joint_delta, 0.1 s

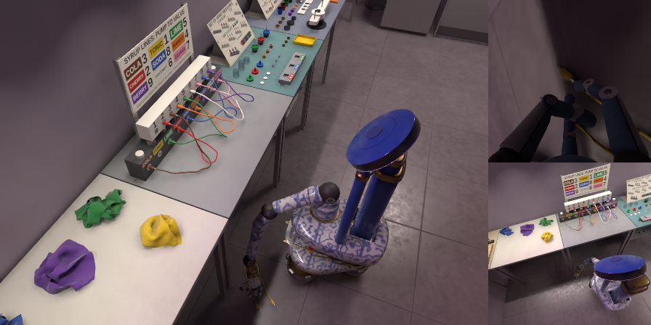R joints -21 110 41 61 -23 23 85, 294 441 51, -34 43 -84, 52 -66 -55, 26, tips 0 29 102, 14 8 147, -15 8 147. Torso joints 97. Base. Camera 9 1226 2169, 27 -62 -74, -92 -39 -1

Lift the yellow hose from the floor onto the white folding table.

R497504500495502497502501t500500500i500500500m500500500 B500500500
